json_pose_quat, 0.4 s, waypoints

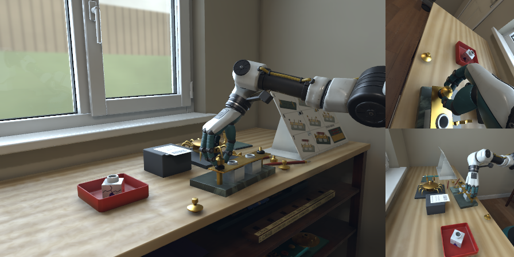R 512 -507 89, 0 0 -100, 78 63 0, 19, tips 15 30 124, 24 66 126, 6 63 125, -10 40 65, -21 39 59. Base. Camera 340 273 317, 30 -94 -18, -95 -30 -2
{"arm": {"position": [0.512, -0.507, 0.089], "rotation": [0.001, -0.430, -0.903, 0.002], "gripper": 0.019, "thumb": [0.015, 0.030, 0.124], "index": [0.024, 0.066, 0.126], "middle": [0.006, 0.063, 0.125], "ring": [-0.010, 0.040, 0.065], "little": [-0.021, 0.039, 0.059]}, "base": [0.000, 0.000, 0.000]}

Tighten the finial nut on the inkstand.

{"arm": {"position": [0.510, -0.507, 0.090], "rotation": [0.002, -0.694, -0.720, 0.001], "gripper": 0.003, "thumb": [0.016, 0.042, 0.121], "index": [0.023, 0.056, 0.123], "middle": [0.006, 0.059, 0.123], "ring": [-0.010, 0.040, 0.061], "little": [-0.021, 0.040, 0.055]}}
